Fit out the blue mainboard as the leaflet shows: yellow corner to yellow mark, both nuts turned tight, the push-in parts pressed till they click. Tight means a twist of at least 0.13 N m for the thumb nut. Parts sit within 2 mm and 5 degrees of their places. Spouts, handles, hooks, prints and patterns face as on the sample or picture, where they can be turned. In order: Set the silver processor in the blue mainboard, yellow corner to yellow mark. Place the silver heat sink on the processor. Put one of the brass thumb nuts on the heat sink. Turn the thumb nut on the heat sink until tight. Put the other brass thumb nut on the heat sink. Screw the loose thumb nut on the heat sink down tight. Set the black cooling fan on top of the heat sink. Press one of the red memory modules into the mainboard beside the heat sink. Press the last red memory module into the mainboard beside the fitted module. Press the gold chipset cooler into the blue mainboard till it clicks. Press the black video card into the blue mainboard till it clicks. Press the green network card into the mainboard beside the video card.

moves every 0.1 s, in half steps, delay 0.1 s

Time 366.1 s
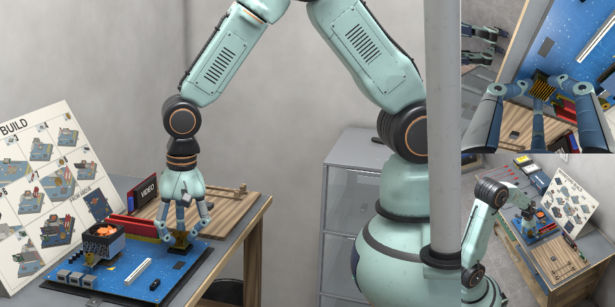C518 R476633525499600500406499535030t500483645i523513646m478513646e533504533

hold
R502504501500498500500
R500506503499496502500
R500508503499496502500
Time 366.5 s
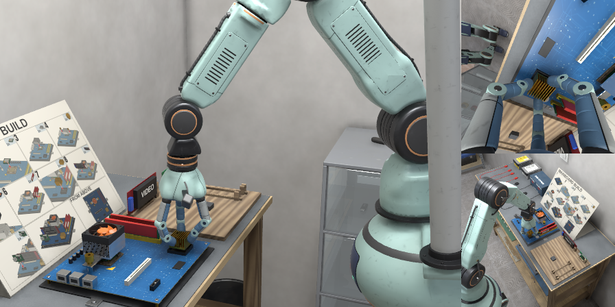C518 R476633525499600500406499534030t500483645i523513646m478513646e533504533

R500508500500498500500
R500508500
R500506500
hold
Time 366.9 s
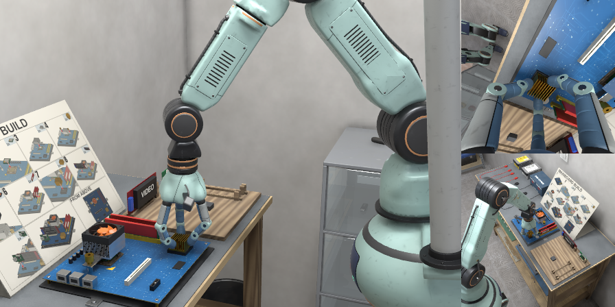C518 R476635525499600500406499533030t500483645i523513646m478513646e532505533

hold
hold
R500502500t500504499i489496496m511497496
Rt500499500i499500500m501500500
Rt500498500i502501500m498501500
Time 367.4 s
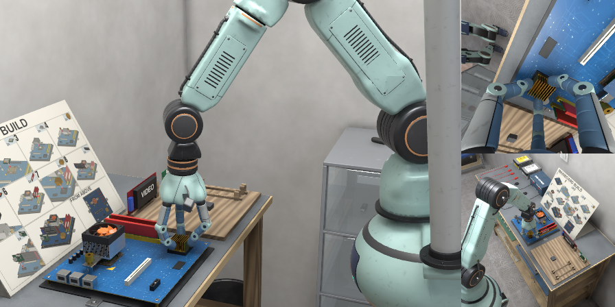C518 R476635525499600500406499533031t500482645i523513646m477513646e531505533

Rt500496500i503502500m497502500
Rt500490500i505503500m495503500
Rt500490501i505503500m494503500
Rt500492501i502501500m498501500
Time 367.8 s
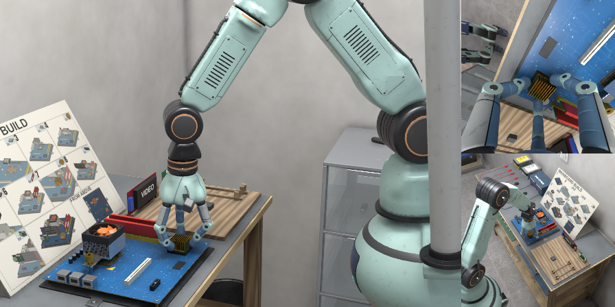C518 R476635525499600500406499533043t500475646i528516646m473516646e531505533

Ri498499500m501499500
hold
hold
R500488500
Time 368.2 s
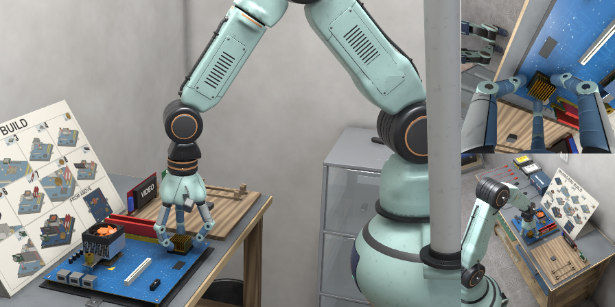C518 R476635525499600500406499533046t500470646i527515646m473515646e531505533

R500470500
R501468498
R503482500
R500496500
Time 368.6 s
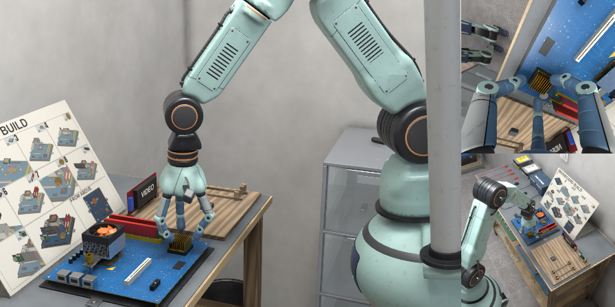C518 R476630525499600500406499533045t500470646i527515646m473515646e534503533

hold
hold
R493498502t500511500i490495500m509495500
R486498504500500497500t500512500
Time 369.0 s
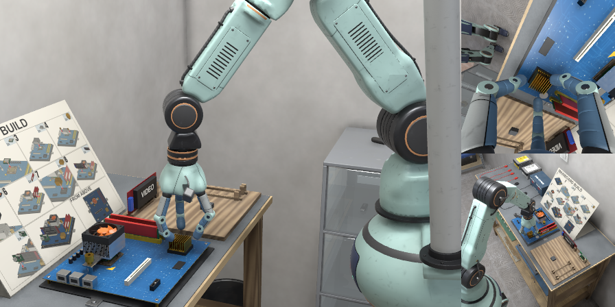C518 R476630525499600500406499533045t500470646i526515646m473515646e535502533

Rt500512500i490494500m510495500
Rt500505500i496497500m504498500
Rt500503500i496498500m504498500
Rt500501500i499500500m500499500
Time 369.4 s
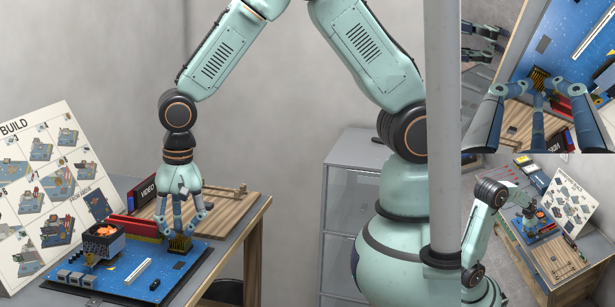C518 R474630526500600500406500533022t500483647i516509647m483510646e533503533

Rt500507497i491495496m508495496
Rt500501500i499499500m502499500
Rt500506497i492495496m508496497
Rt500511495i486492492m513493493
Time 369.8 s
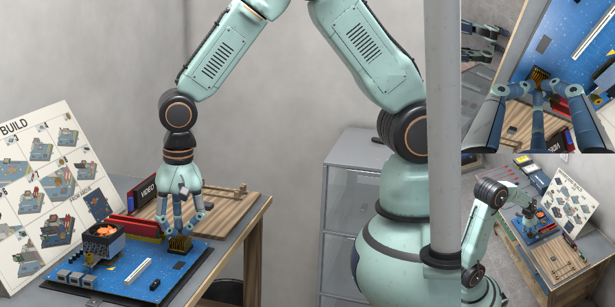C518 R474630525500600500406500533012t500487645i512507645m487507645e533503533

Rt500497502i503502502m498501502
Rt500493503i507504504
R500506500
R500514500
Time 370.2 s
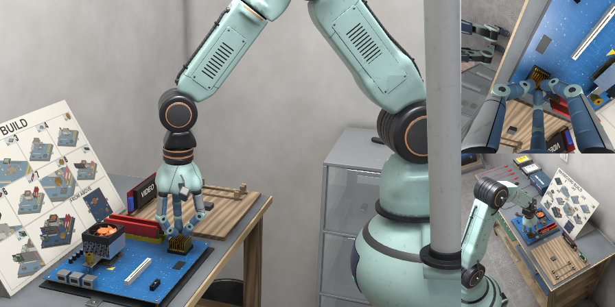C518 R474630525500600500406500533009t500487646i510506645m489506645e533503533

R500518500
R500518500
R500524500
R499530502t500500501i501501501
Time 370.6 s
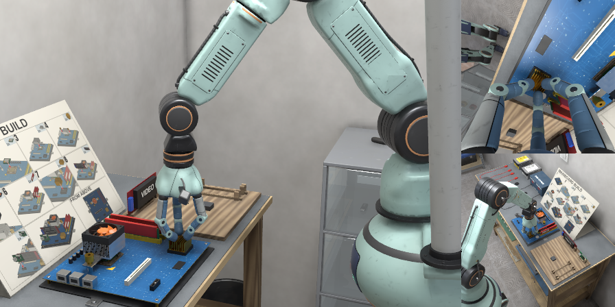C518 R474631525500600500406500533015t500484646i513507646m486508646e532504533

R499536502t500499501i499500500m501500500
R499544502t500504499i493496497m507496497
R499552502t500510496i486492493m514492493
R499556502t500516492i479488487m521488487
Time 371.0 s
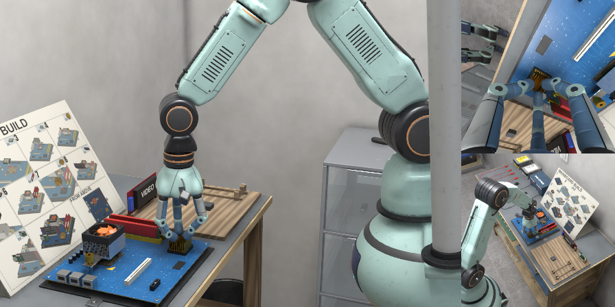C518 R474632525500600500406500533015t500484645i513508645m487508645e532505533

R493554502t500521489i475485480m525485480
R489548504t500520490i477486480m524487480
R490534502t500520490i475487479m526487479
R490520502t500521489i473486477m527487477
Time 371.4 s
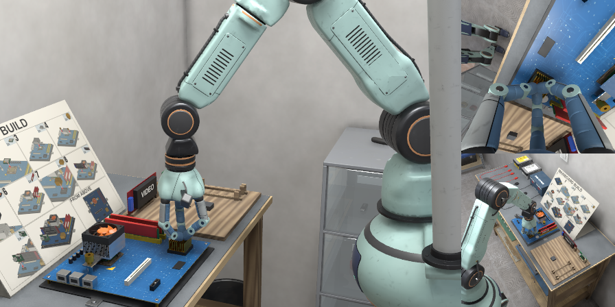C518 R475633525500600499406501533000t500492639i505502640m494501640e531505533

R492506504
R492494504t500519489i475487479m525488479
R493482502t500491506i509506506m492507506
R499474502
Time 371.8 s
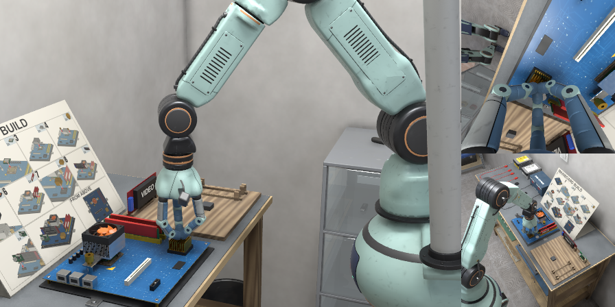C518 R474632526501600500406501533000t500493642i505503642m494502641e532505533

R503480500
Ri505503502
R498500499t500499500
Rm499500500
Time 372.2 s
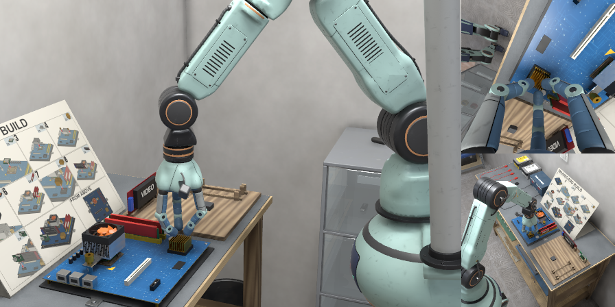C518 R474629525500600500406500533015t500484647i513508647m487508647e534503533

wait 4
R502500501
hold
hold
R495476509t500498500i502501500m498501500
